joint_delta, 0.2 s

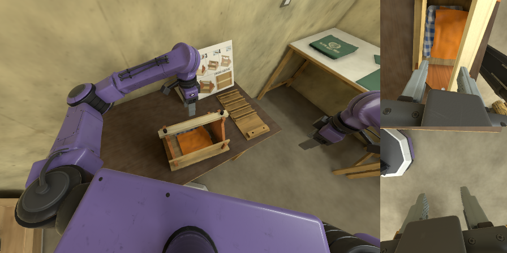R joints 104 92 82 121 -49 -117 17, 398 -402 243, 0 -1 -100, 78 -63 1, 55. L joints 79 35 109 104 -40 -129 57, 449 85 258, -14 -8 -99, -84 -52 16, 50. Torso joints 824. Base. Head 11 61. Camera 115 13 702, 48 10 -87, 20 -98 0

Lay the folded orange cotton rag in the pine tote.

R501501501502502497503539 L553549496592555484564540 B500500500
